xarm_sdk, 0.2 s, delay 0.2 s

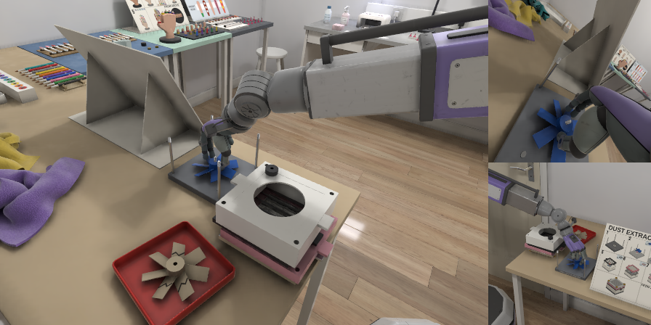R 733 47 806, 0 0 -100, 93 -36 0, 40, tips 15 23 121, 23 79 122, 7 76 122, -9 31 78, -18 32 69. Base. Camera 391 517 1216, 40 -71 -58, -85 -52 5
arm.set_servo_cartesian([733.4, 47.1, 805.5, -180.0, 0.2, 68.6])
arm.set_gripper_position(363)
arm.move_thumb(15.1, 22.6, 121.3)
arm.move_index(23.4, 79.0, 122.1)
arm.move_middle(6.6, 75.8, 122.3)
arm.move_ring(-9.0, 31.1, 77.8)
arm.move_little(-17.8, 32.2, 69.2)
base.move(0.0, 0.0, 0.0)

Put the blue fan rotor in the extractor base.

arm.set_servo_cartesian([733.8, 47.6, 841.7, -179.9, 0.2, 68.6])
arm.set_gripper_position(373)
arm.move_thumb(15.0, 18.1, 122.5)
arm.move_index(23.2, 75.1, 123.4)
arm.move_middle(6.5, 75.2, 122.6)
arm.move_ring(-8.8, 31.8, 77.6)
arm.move_little(-17.3, 32.4, 68.2)
base.move(0.0, 0.1, 0.0)
